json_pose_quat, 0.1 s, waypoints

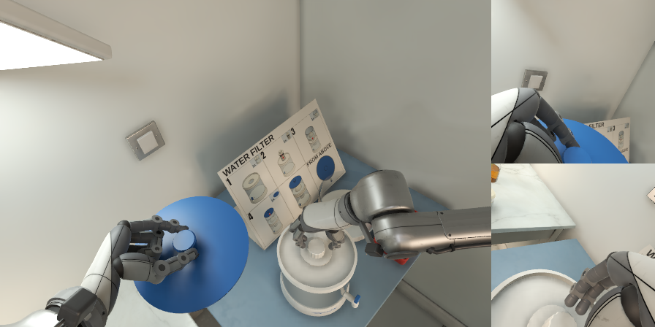R 613 -193 225, 0 -2 -100, 78 62 -1, 49, tips 13 18 134, 25 83 136, 7 83 135, -11 43 71. L 638 58 492, -7 -81 -59, -100 8 0, 14, tips 15 -30 133, 18 -72 135, 7 -49 68, -11 -46 60. Base. Camera 379 54 889, 61 -28 -74, -55 -83 -14
{"right": {"position": [0.613, -0.193, 0.225], "rotation": [0.004, 0.436, 0.900, -0.010], "gripper": 0.049, "thumb": [0.013, 0.018, 0.134], "index": [0.025, 0.083, 0.136], "middle": [0.007, 0.083, 0.135], "ring": [-0.011, 0.043, 0.071]}, "left": {"position": [0.638, 0.058, 0.492], "rotation": [0.334, 0.603, -0.656, 0.308], "gripper": 0.014, "thumb": [0.015, -0.030, 0.133], "index": [0.018, -0.072, 0.135], "middle": [0.007, -0.049, 0.068], "ring": [-0.011, -0.046, 0.060]}, "base": [0.000, 0.000, 0.000]}

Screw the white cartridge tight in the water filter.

{"right": {"position": [0.613, -0.195, 0.225], "rotation": [0.000, 0.035, 0.999, -0.004], "gripper": 0.050, "index": [0.026, 0.084, 0.135], "middle": [0.007, 0.083, 0.134], "ring": [-0.011, 0.043, 0.070]}, "left": {"position": [0.638, 0.060, 0.491], "gripper": 0.001, "thumb": [0.020, -0.066, 0.118], "index": [0.022, -0.037, 0.120], "middle": [0.007, -0.048, 0.068], "ring": [-0.011, -0.045, 0.061]}}
